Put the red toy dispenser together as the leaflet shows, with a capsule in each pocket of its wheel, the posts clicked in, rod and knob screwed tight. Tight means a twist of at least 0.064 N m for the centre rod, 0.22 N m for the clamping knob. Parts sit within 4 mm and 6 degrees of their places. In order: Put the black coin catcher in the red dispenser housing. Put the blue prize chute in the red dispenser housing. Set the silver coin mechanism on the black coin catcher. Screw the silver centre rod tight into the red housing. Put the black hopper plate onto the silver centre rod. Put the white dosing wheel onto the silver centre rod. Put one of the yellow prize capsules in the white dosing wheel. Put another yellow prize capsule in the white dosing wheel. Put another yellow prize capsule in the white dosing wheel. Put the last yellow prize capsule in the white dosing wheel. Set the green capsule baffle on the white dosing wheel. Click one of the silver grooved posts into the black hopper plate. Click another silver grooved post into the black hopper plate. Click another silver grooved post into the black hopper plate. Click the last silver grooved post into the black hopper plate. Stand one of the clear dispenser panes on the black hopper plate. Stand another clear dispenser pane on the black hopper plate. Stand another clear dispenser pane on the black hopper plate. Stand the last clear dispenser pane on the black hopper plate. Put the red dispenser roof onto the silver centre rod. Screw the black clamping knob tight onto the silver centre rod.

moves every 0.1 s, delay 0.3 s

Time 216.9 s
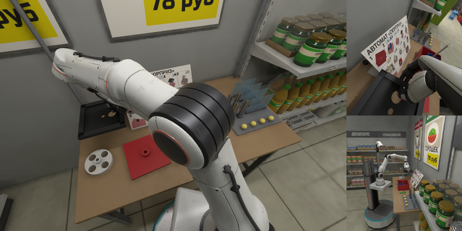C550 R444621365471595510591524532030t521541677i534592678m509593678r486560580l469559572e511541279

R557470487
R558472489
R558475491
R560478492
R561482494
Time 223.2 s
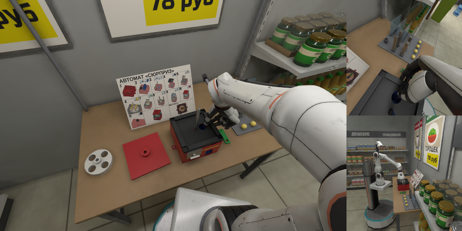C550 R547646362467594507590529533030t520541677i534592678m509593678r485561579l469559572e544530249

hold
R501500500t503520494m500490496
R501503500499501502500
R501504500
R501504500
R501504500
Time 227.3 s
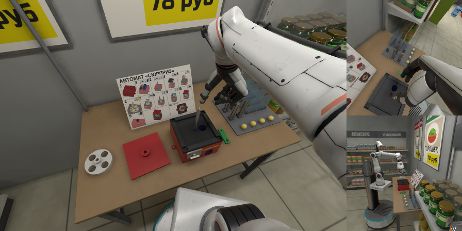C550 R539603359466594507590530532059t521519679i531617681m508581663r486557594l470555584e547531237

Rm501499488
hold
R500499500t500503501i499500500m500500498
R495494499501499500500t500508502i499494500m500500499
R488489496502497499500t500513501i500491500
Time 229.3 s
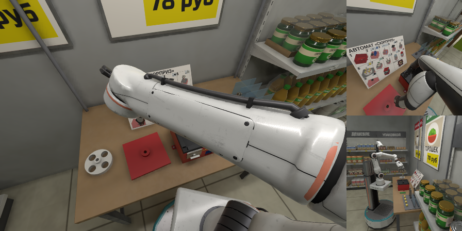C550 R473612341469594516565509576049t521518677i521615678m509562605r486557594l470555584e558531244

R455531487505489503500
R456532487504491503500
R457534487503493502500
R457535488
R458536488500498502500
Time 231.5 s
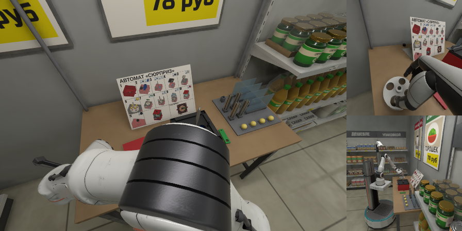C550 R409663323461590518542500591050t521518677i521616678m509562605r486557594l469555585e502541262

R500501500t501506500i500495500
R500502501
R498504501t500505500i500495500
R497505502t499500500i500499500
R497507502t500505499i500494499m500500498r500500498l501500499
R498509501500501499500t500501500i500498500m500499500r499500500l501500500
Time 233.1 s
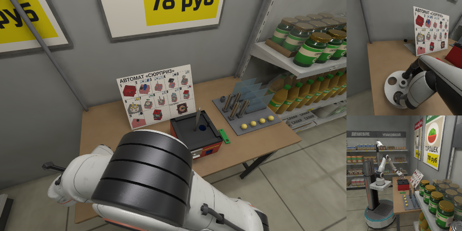C550 R407677324462591518543500590038t521525676i522608678m509562605r486557594l470555585e493547264

Rt500503500i500498500
Rt500505500i500496500
Ri500496500
Rt500505500i500496500
Rt499504500i499496500
Rt499504500i499496500
Rt499504500i500496500
Rt499504500i500495500
Rt499500500i500499500
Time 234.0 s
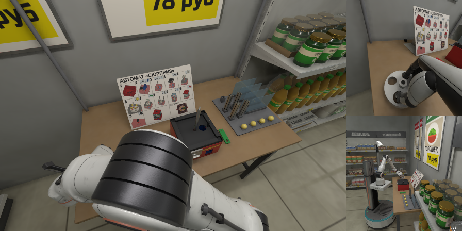C550 R407677324462591518543500590029t522531677i521602678m509562605r486557594l470555585e493547264

Rt500506499i501494499m500500499r500500498l500500499
Rt501513497i502487497m500500495r500500496l500500496
Rt501518496i502483496r500500496l501501496
Rm500500495r500500496l501501496
Rt501517496i502483496m500500496r500500496l501501496
Rm500500496r500501496
Rm500500496r500501496l500501497
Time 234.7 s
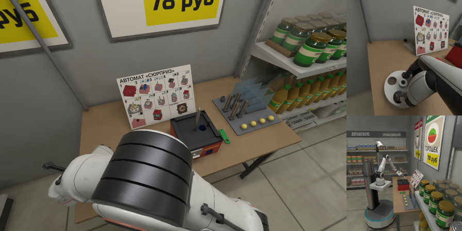C550 R407677324462591518543500590025t522534676i522599678m509562600r486557589l470556580e493547264

Rm500500496r500501496l500501497
R501499500m500500496r500501496l500501497
R501496500m500501496r499501497l500501497
R501490501500499500500
R504479503500497501500m500502498r499502498l500501498
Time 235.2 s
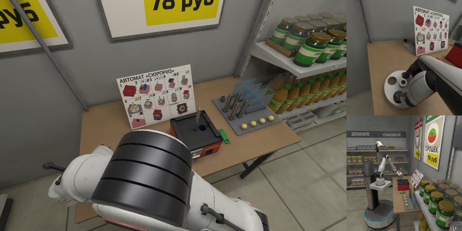C550 R407677324462591518543500590025t522534676i522599678m509562593r486558583l470558575e493547264

R509468506500494500500
R516458512500489500500
R524452518500485500500
R532452522500483500500
R536455523500483500500
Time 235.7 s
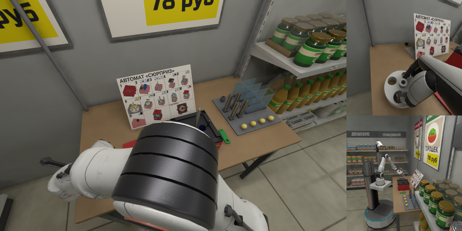C550 R411664326460591515534500594026t522534676i522599678m509564590r485560580l469559572e505540264

R537459523500483500500
R536463521500485500500
R531469517500488500500
R526476512501490500500
R523480511501491499500
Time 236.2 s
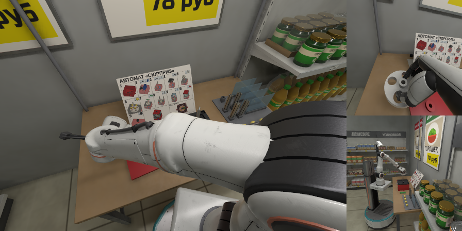C550 R429640338458591501502500600026t522534676i522599678m509564590r485560580l469559572e536530258

R521483510500492499500
R519484508500493500500
R519486507500493500500
R519486508500493500500
R519486508500493500500
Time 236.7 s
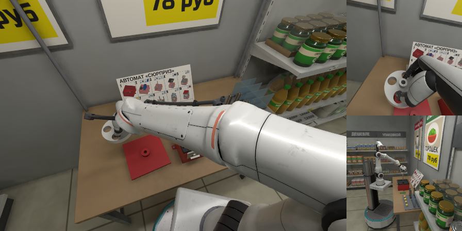C550 R441630344458591495486499599026t522534676i522599678m509564590r485560580l469559572e546530251

R520485507500493500500
R522485507500493500500
R524485508500492499500
R526484509500490499500
R530483510500489500500
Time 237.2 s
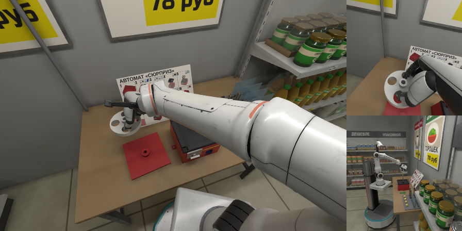C550 R451622348459591489473499596026t522534676i522599678m509564590r485560580l469559572e549530246

R536481510500487500500
R542479511500486500500
R549477512500484500500
R554478512500482499500
R557481510499481499500
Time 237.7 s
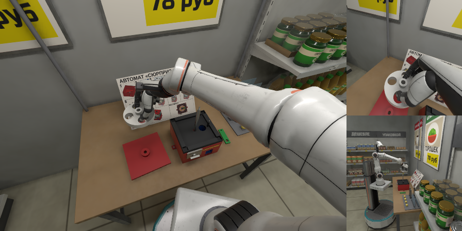C550 R472612354463591480450499587026t522535676i522599678m509564590r485560580l469559572e548530244

R559483508499481499500t503517496m500500499r500501499
R561487505499481499500
R560491502498481498500
R559495500497482498500
R556499498497483498500
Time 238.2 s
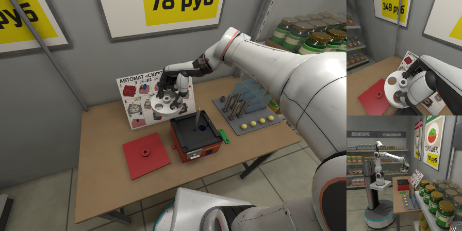C550 R501603357471591472426497568026t523535676i522599678m509564589r486561579l469559572e544530254

R543503497498486499500
R529504497498490499500
R514503497497494498500
R505501498
Rt501516497
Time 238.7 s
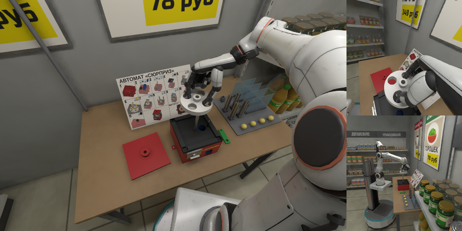C550 R526602357479592465411497546026t523535676i522599678m509564589r486561579l469559572e548531268

hold
hold
hold
R501500498
R500500497
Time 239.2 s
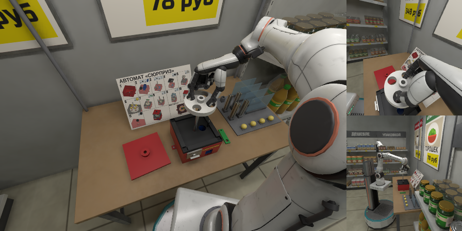C550 R528603356482591463410500544026t523534676i522599678m509564589r486561579l469559572e548532270

hold
hold
hold
R501503499
R501507499501500500500
R500511499
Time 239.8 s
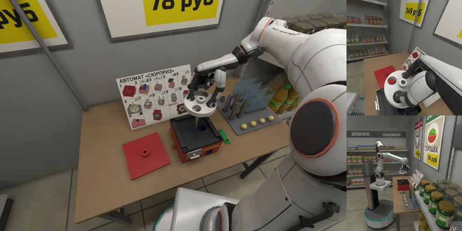C550 R527603356482591463410500544026t523534676i522599678m509564589r486561579l469559572e548532269

R500513498501500500500
R500511499
R501506499
R501501499
hold
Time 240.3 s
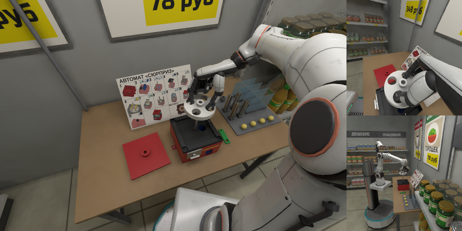C550 R527609356482591464410500544026t523534676i522599678m509564589r486561579l469559572e548532270

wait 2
R500500499
R500501499
R500503499
R500504499
R501504499
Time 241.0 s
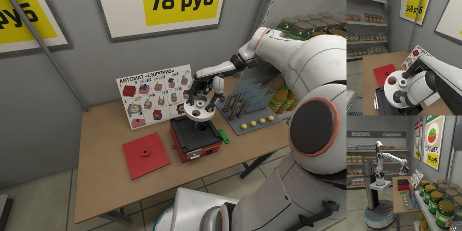C550 R527610356482592464410500544026t523534676i522599678m509564589r486561579l469559572e548532270

R501503499
R500503499
R500504499
R500503499
hold
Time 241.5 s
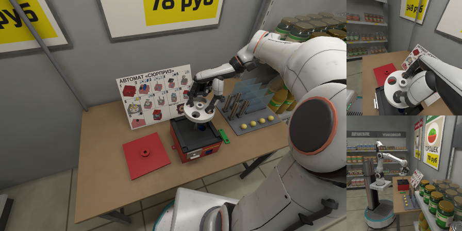C550 R528612356482591464410500544026t523534676i522599678m509564589r486561579l469559572e548532270

hold
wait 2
R501506499
R501515500
R501527500
R500537499
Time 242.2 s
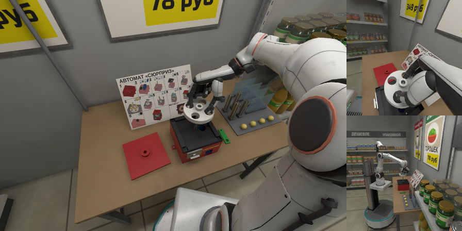C550 R527614356482592464410500544026t523534676i522599678m509564589r486561579l469559572e549532271

R500541499501500501500
R500542499
R501540499
R500537499
R500528499
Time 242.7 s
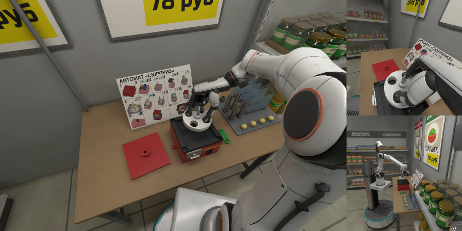C550 R527632356481591464410499543026t523534676i522599678m509564589r486561579l469559572e550534278

R500518499t500517496
R501509499
R501504499
R500501499
R500501499
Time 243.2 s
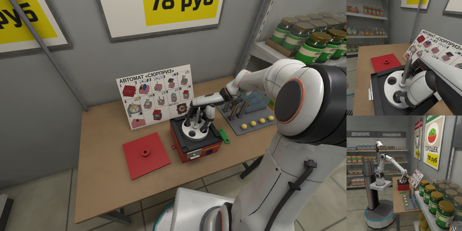C550 R527648356481591464410499544026t522534676i522598678m509564589r486561579l469559572e552536284

hold
hold
R500499499500500500500
hold
hold
hold
